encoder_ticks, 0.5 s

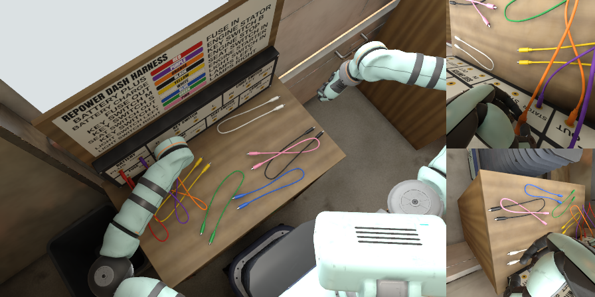R joints 81 105 -72 120 123 -65 -69, 458 -367 165, 57 -31 -76, -21 84 -50, 10, tips 14 23 90, 14 56 91, 6 36 62. L joints 87 49 -69 98 91 -88 -15, 586 123 118, 56 49 -67, 1 81 59, 6, tips 14 -26 91, 15 -52 92, 5 -37 62. Torso joints 208. Base. Camera 242 160 1075, 25 -18 -95, -60 -80 0
2968,3247,1228,3418,3452,1304,1259,10,14,23,90,14,56,91,6,36,62,3037,2602,1258,3159,3087,1043,1875,6,14,-26,91,15,-52,92,5,-37,62,208,0,0,2048

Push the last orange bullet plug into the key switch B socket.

2968,3247,1228,3417,3451,1304,1259,11,15,23,90,14,56,91,6,36,62,3036,2602,1258,3159,3087,1043,1875,2,14,-29,90,15,-50,92,5,-37,62,208,0,0,2048
